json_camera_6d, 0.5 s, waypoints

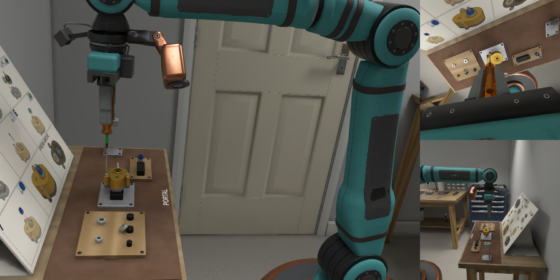R -192 -47 762, -11 93 36, -3 -37 93, 19. Camera 433, 11 -92 -36
{"arm": {"position": [-0.192, -0.047, 0.762], "rotation": [-0.994, -0.089, -0.065, -0.027, -0.369, 0.929], "gripper": 0.019}}

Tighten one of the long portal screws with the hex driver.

{"arm": {"position": [-0.192, -0.043, 0.763], "rotation": [-0.994, -0.090, -0.065, -0.027, -0.369, 0.929], "gripper": 0.000}}
